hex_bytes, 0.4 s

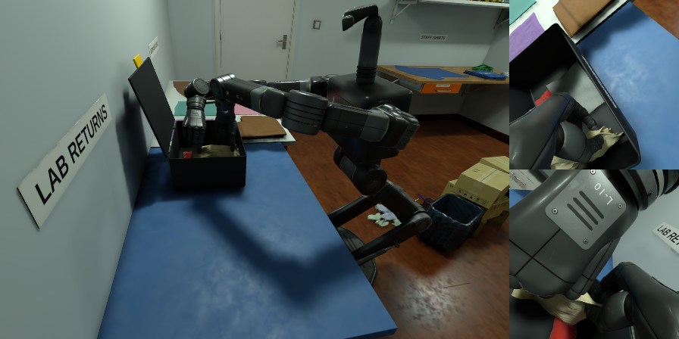R -172 443 815, -4 97 -25, 18 -24 -95, 0, tips 16 39 123, 16 55 124, 6 45 63, -10 43 56, -22 42 51. L -57 443 837, 13 89 -44, 16 -46 -87, 0, tips 15 -39 123, 16 -54 124, 7 -45 63, -10 -43 56, -22 -41 51. Base. Camera 577, 3 53 84, 100 -5 0

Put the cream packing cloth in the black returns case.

80371580B7E480A807FFF80080080080080080080080080080080080080080080081470D7E77CE7F47F7FFF800800800800800800800800800800800800800800800800800800
